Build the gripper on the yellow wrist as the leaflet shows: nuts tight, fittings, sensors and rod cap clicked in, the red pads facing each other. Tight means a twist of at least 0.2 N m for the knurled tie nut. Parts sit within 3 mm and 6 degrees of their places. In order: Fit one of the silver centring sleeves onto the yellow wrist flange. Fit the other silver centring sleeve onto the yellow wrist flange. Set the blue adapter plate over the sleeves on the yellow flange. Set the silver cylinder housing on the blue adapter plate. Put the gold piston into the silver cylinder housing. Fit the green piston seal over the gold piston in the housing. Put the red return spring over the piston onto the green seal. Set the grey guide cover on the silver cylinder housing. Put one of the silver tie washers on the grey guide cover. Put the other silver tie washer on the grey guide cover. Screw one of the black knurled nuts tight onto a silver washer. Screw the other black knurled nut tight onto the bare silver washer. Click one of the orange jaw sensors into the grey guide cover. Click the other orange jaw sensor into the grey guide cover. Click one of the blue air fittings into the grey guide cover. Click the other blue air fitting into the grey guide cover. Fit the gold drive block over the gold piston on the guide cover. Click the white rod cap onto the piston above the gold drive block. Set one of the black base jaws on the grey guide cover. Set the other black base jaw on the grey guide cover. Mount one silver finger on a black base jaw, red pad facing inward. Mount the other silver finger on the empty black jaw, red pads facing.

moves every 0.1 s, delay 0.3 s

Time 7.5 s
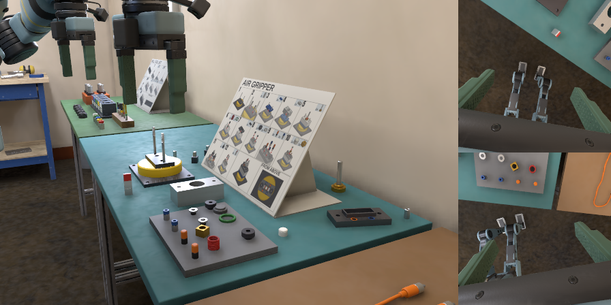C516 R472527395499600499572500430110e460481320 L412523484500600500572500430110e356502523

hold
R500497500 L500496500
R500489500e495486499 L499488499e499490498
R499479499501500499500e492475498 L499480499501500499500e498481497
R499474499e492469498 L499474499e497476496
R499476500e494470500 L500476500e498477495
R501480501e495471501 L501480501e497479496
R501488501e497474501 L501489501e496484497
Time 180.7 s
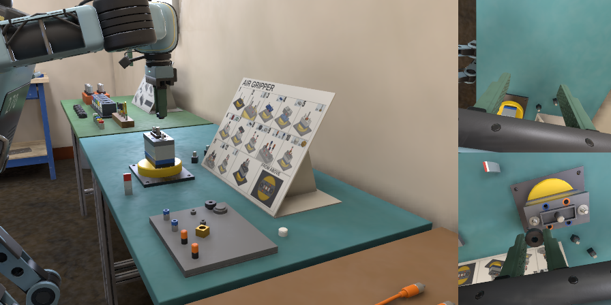C516 R452553514500600500456500590024e454495437 L423524604500600500590500544068e357499631

R500508500
R500516500
R500519500
R500516501
R500512501499500501500
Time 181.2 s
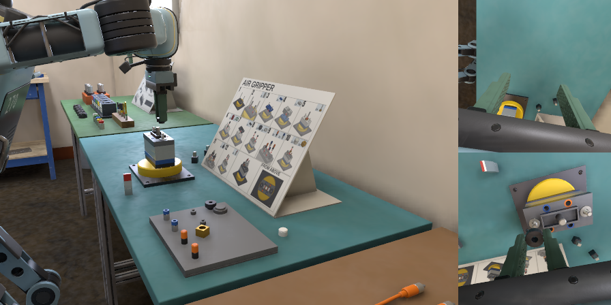C516 R452556514500600500456500590024e454496437 L422524604500600500590500544068e357498631

R500507500
R500504500500500500500
hold
hold
hold
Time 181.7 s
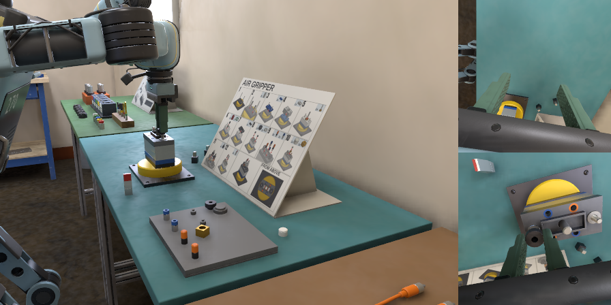C516 R452563515499600499456501590024e455501438 L422524604500600500590500544068e357498631

R500503500
R500507500
hold
hold
hold
R500501501500515500500e500498501
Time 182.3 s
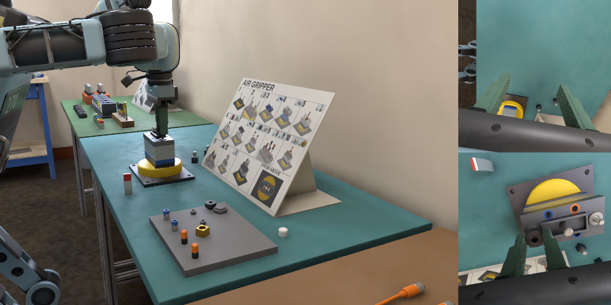C516 R452565515500600499456500590025e455502438 L422524604500600500590500544068e357498631

R500502501500531500500
R500502501500542500500e499495501
R500501501500549500500
R500501501500552500500
R500501501500552500500e500497501
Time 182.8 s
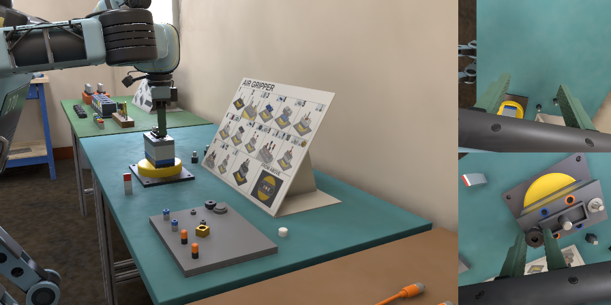C516 R452565515500600499485501599024e455501438 L422524604500600500590500544068e357499631

R500501501500551500500
R500501501500552500500e499494502
R500501501500552500500
R500501501500551500500
R500501501500551500500e499495502
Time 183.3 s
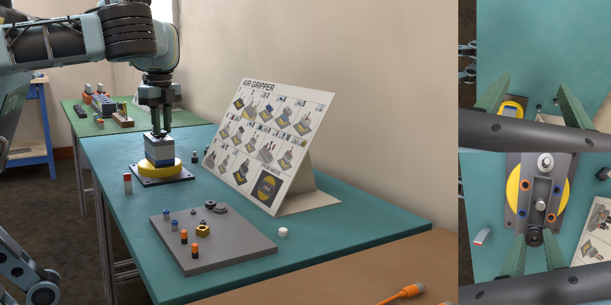C516 R452565515500600499574501567024e455499438 L422524604500600500590500544068e357499631

R500501501500552500500
R500501501500552500500
R500501501500552500500e499495501
R500501501501552500500
R500501501501551500500e499494501
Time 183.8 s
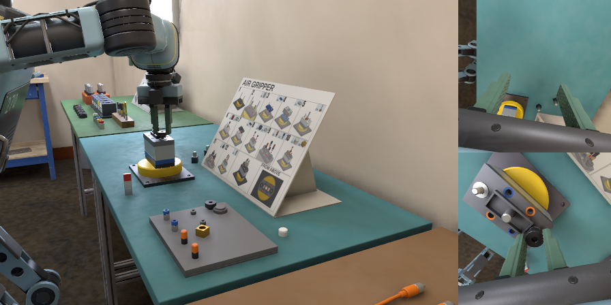C516 R452565514500600499597500476024e454496439 L422524604500600500590500544068e357498631

R500501501500552500500
R500501501500551501500e498493503
R500501501501551500500
R500501502500552500500
R500501502500552500500e499495501
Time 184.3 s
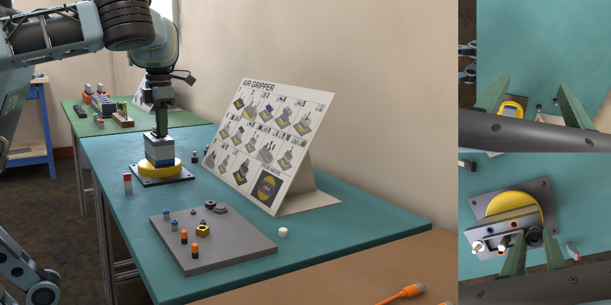C516 R452565514500600499533499406024e454493439 L422524604500600500590500544068e357499631

R500501502501552500500
R500501502501552500500e498493502
R500501502501551500500
R500501502501545500500e497490502
R500501502501537500500
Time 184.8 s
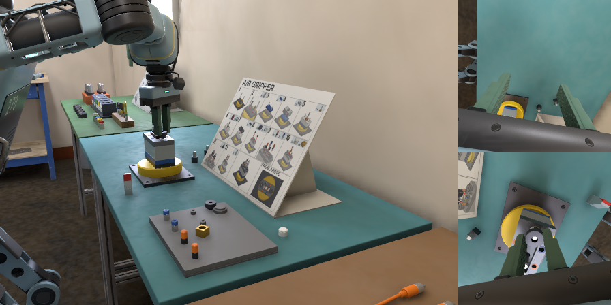C516 R452565514499600499440499420024e453490440 L422524604500600500590500544068e358499631

R500501502500522500500
hold
hold
R500501502501499500515
R500501502501499500508
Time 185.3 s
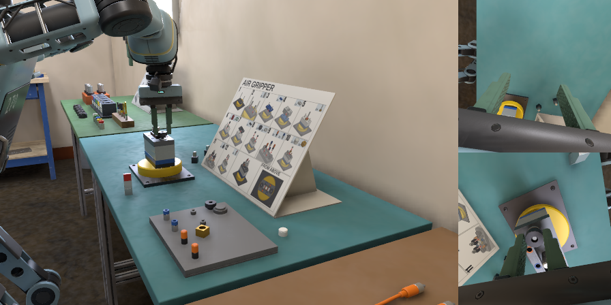C516 R452565514499600499404499472024e451486441 L422524604500600500590500544068e357498631

hold
hold
R500499499500497500500
R500500499500484500500
R500500500500469500500
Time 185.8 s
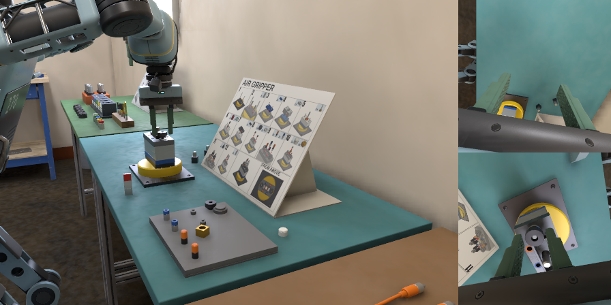C516 R452565515499600500404499472032e451486442 L422524604500600500590500544068e357498631

R500500500500457500500e502507500
R500500500500449500500
R500501500500447499500
R500501499500446500500e502507498
R500500500500446500500
